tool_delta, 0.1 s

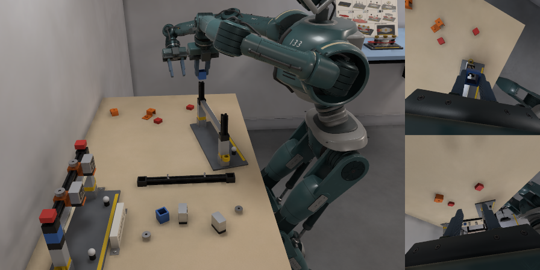R -120 593 1565, 17 76 -63, 96 0 27, 44. L -9 492 1313, -7 96 26, 96 0 27, 28. Base. Camera 734, -1 51 86, 100 1 0

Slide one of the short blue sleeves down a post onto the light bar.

R500500500 L499499503500500500472
